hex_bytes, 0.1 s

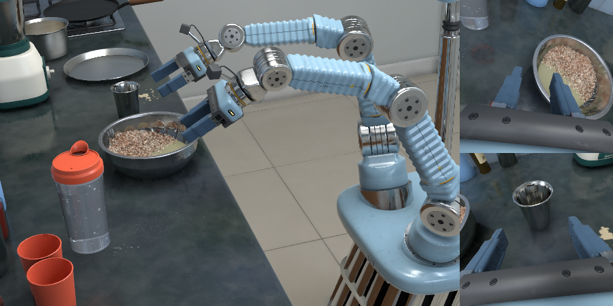R -232 786 1858, -88 43 -23, -25 0 97, 94. L -134 733 1477, -83 56 -1, -12 -16 98, 44. Camera 876, -3 48 88, 100 6 0

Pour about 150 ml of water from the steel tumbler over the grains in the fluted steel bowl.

8038017A480080080000D8008027A3800800800886
